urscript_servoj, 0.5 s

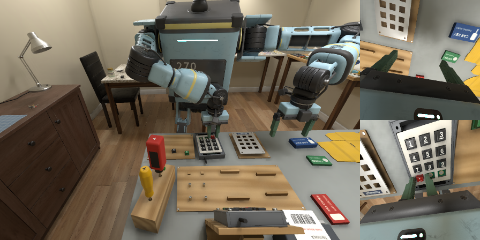R joints 103 -10 -117 102 80 -65 -78, 270 96 33, 0 0 -100, 22 -97 -1, 25. L joints 125 79 -124 128 82 -74 59, 345 370 127, 1 -1 -100, -17 99 -1, 110. Torso joints 475. Base. Camera 901 62 510, -83 -16 -53, -17 98 -3
servoj([1.8049, -0.1724, -2.0449, 1.7728, 1.4031, -1.1278, -1.3694]) # right
rq_move(196) # right
servoj([2.1771, 1.3782, -2.1702, 2.2291, 1.4272, -1.2895, 1.0228]) # left
rq_move(0) # left
set_torso([0.475])
set_base([0.000, 0.000, 0.0000])

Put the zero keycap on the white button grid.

servoj([1.8321, -0.1582, -2.0153, 1.8007, 1.4257, -1.1486, -1.3565]) # right
rq_move(215) # right
